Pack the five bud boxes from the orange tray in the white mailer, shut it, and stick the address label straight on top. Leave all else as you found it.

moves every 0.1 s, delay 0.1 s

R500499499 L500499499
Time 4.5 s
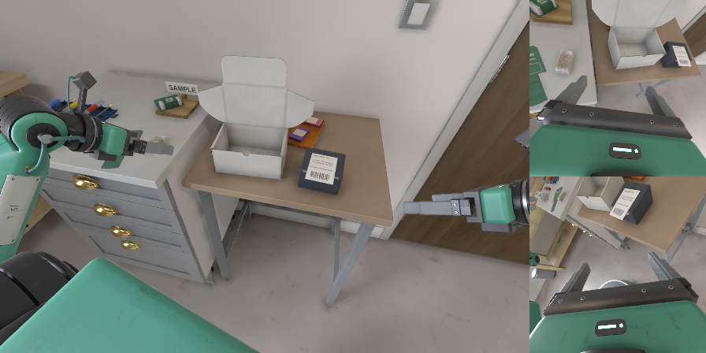C545 R574595330443565551581536545110e628624240 L436591370545564562585491448110e370621285 E527545

R500498499 L500498499
R500495498e500496500 L500495499e500495501
R500491498e500491499 L500490498e500491500
R501486498e500487499 L500485498e500486500
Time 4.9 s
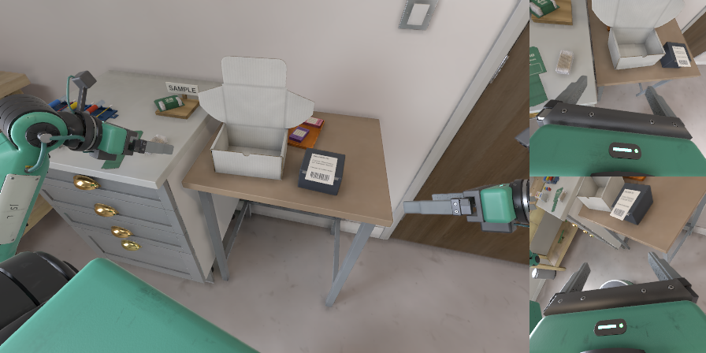C545 R574595329443565550581536545110e628624240 L436590370545564562585490448110e370621286 E527545

R501483499e499483500 L501482498e500482500
R500479499e499480500 L501478499e500479501
R500475499e500477501 L500475499e499476502
R500472498e501475503 L500472499e498474504
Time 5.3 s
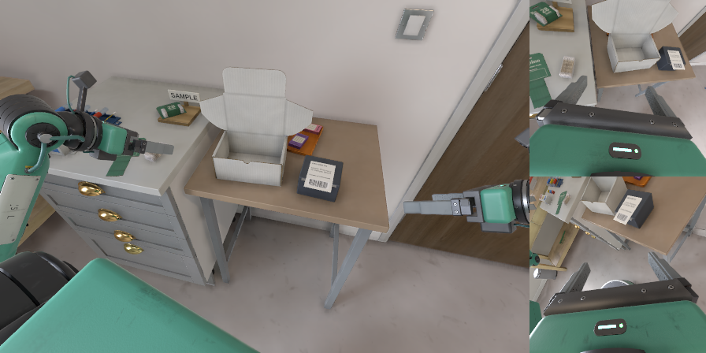C545 R574594330443565550581536545110e628624240 L436590370545564562585490448110e369621286 E527545

R500473499e501475502 L500473498e498475503
R500476499e501477501 L500475498e499477502
R501477498e500479501 L500477499e499478501
R501477498e500479501 L501477499e499478502
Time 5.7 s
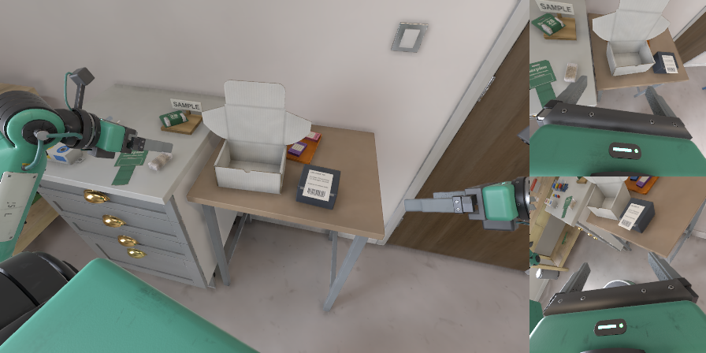C545 R574593330443565551582536545110e629623241 L436589370545564562585490448110e369620287 E527545

R500479499e500480500 L501479499e500479500
R500479499e500479500 L500478498e500479500
R500479498e499480499 L500479498e500479500
R500478498e500479500 L500478498e500478501
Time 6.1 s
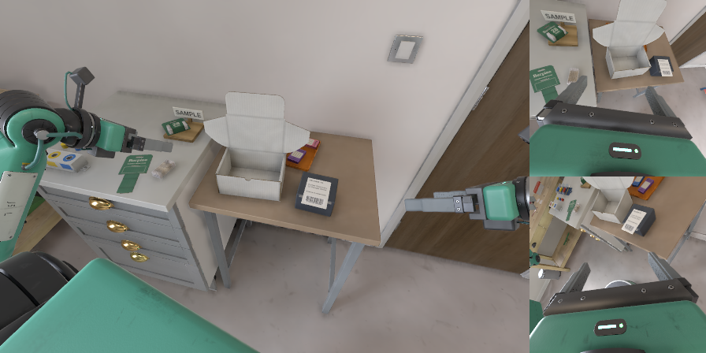C545 R574593329443565550581536545110e629624241 L436589370545564562585490448110e369620287 E527545

R500479499e500479500 L500478499e500478500
R501477499e500478500 L500477499e500477501
R501478498e499479500 L501478499e500478500
R500478498e500479500 L501477498e500478501
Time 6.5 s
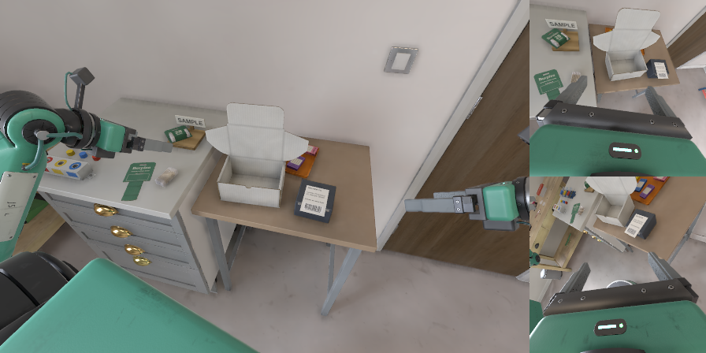C545 R574593329443565550581536545110e628624241 L436589370545564562585490448110e369620287 E527545

R500478499e500479501 L500477498e499478501
R500478499e500479501 L500478498e499479501
R500478499e500479501 L500478499e500478501
R500478498e500479500 L500478499e500478501
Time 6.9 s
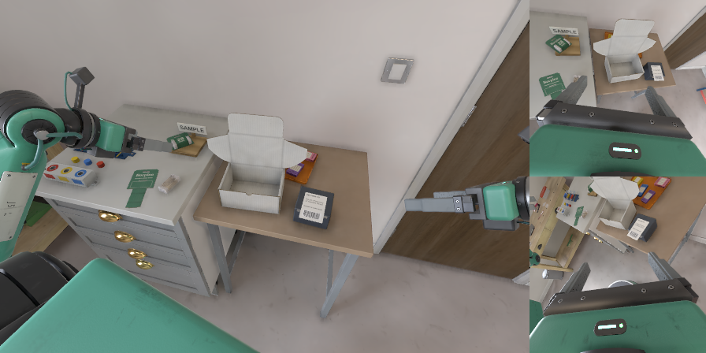C545 R574593330443565550581536545110e629623241 L436589370545564562585490448110e369620287 E527545

R501478498e500479500 L500478498e500478501
R501479498e500480500 L501478498e500479500
R501480498e499480499 L501479498e500479500
R500478499e500479500 L500478499e500478501
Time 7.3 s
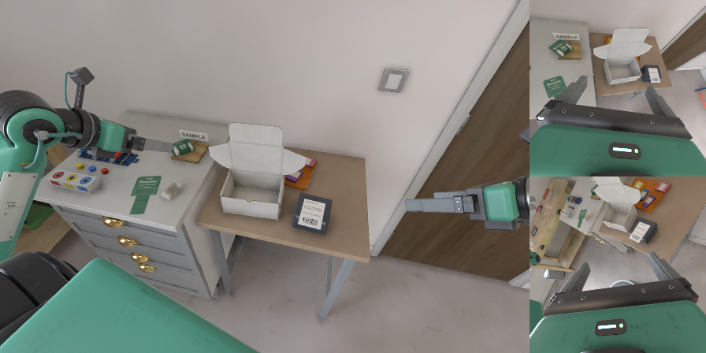C545 R574593329443565550581536545110e628624241 L436589370545564562585490448110e369620287 E527545

R500478499e500479501 L500478499e500478500
R500477498e500478500 L500477498e499477501
R500478498e500479500 L500478498e499478501
R500480498e500480500 L501479498e500480500
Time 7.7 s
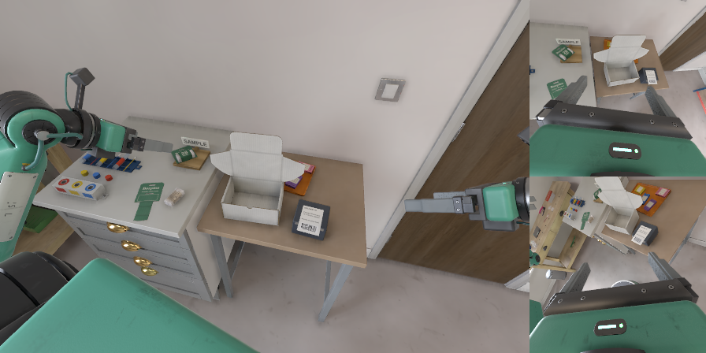C545 R574593329443565551581536545110e629624241 L436589370545564562585490448110e369620286 E527545

R501483499e498482498 L501482498e501481498
R501487499e498485497 L500487498e501485496
R500492498e499491498 L500492498e501491498
hold
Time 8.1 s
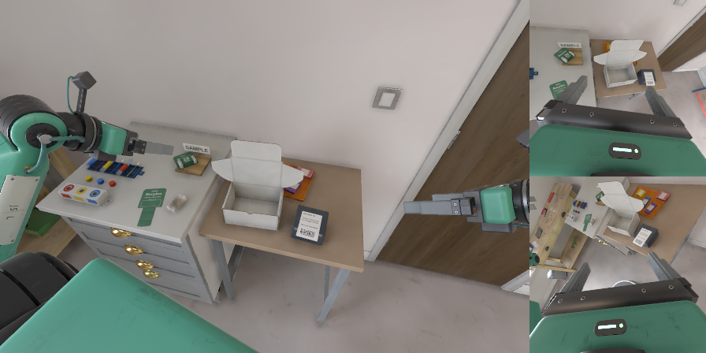C545 R574595330443565550581536545110e628625240 L436591370545564562585490448110e370621285 E527545

hold
R501498499
hold
hold
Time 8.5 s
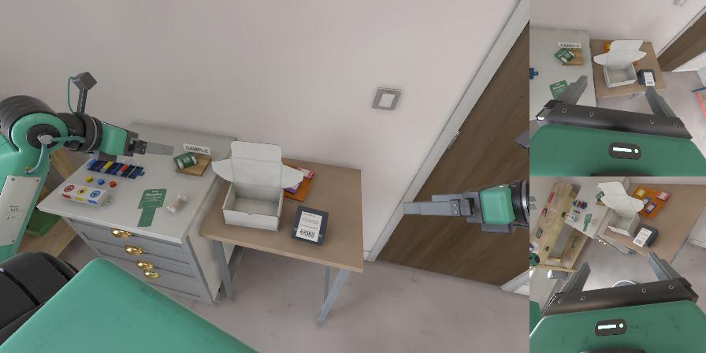C545 R574595329443565550581536545110e628624240 L436591370545564562585490448110e370621285 E527545

hold
B504500506
B511500515
B519501527
L501500503 B527501537
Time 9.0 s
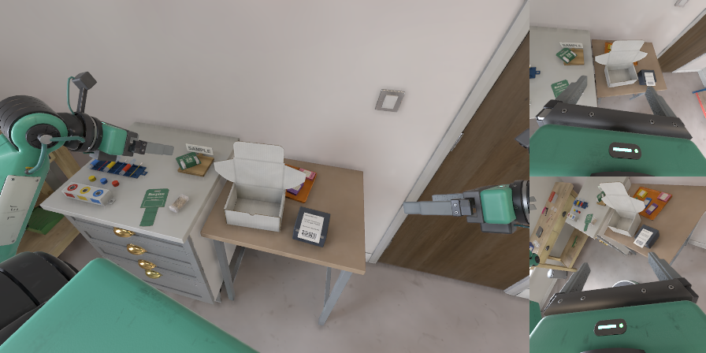C545 R574595330443565551582536545110e629625244 L437590370545564562585491448110e370621287 E527545

B534502547
B540502555
B546503564
B550503570
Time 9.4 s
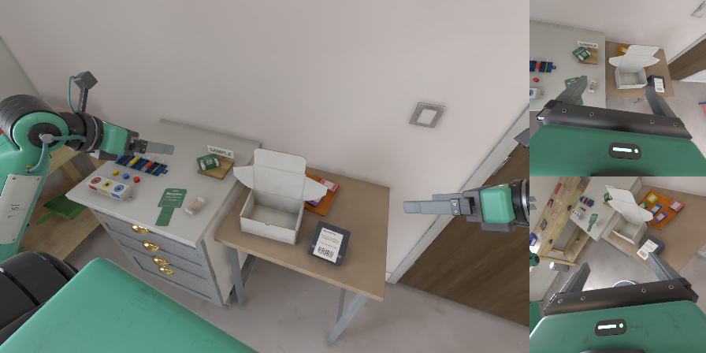C545 R574595330443565551581536545110e629624246 L436591370545564562585491448110e369621285 E527545

B553504575
B556505579
B558505580
B558505581
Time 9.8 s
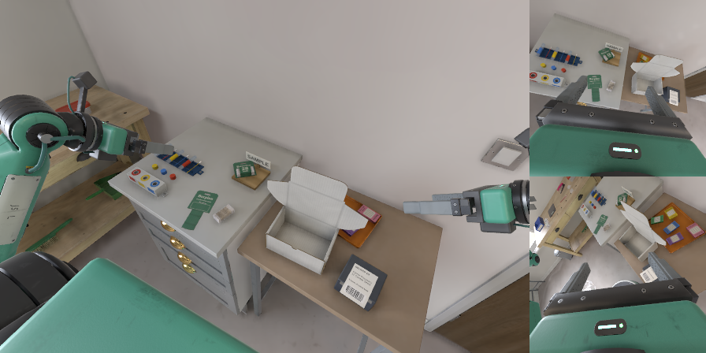C545 R574595330443565550581536545110e628624247 L436590370545564562585491448110e369621285 E527545

B557504580
B555504577
B551504571
B547504567
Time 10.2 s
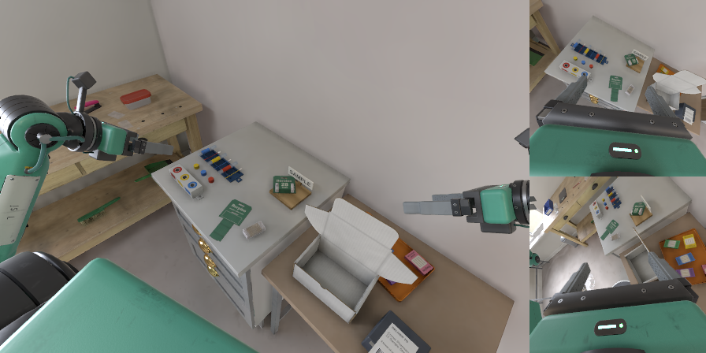C545 R574595329443565550581536545110e628624245 L436591369545564562585490448110e369621284 E527545

B541502558
B536502550
B529501541
B522501531
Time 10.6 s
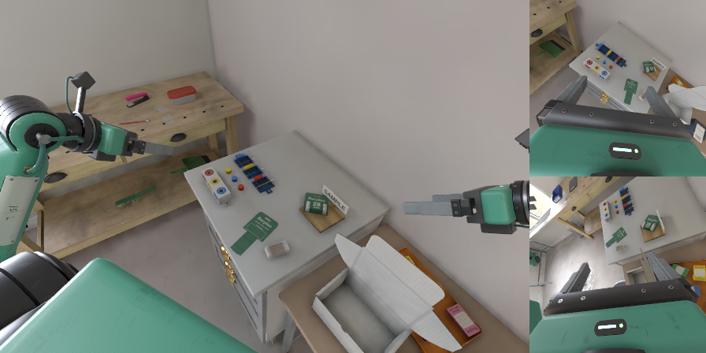C545 R574595329443565550581536545110e628624242 L436591369545564562585490448110e369621284 E527545

B514500519
B506500509
hold
hold
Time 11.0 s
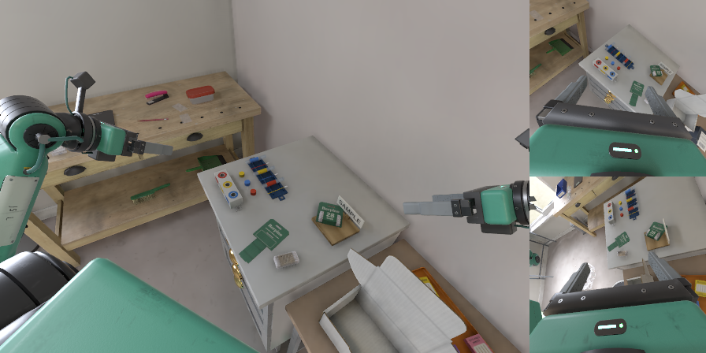C545 R574595329443565550581536545110e628624238 L436591369545564562585490448110e369621284 E527545

hold
hold
hold
hold
